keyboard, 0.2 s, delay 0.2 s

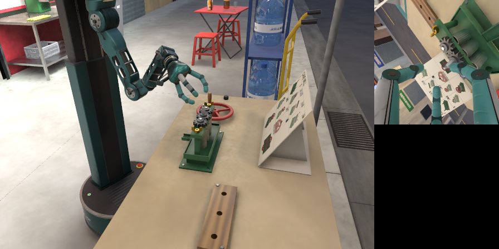R 27 468 1056, 61 61 -50, 22 48 85, 62, tips 0 -39 153, 34 20 153, -34 20 153. Base. Camera 719, -1 49 87, 100 2 0

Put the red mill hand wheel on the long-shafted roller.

> d10 f19 w49 k3 q8 j1
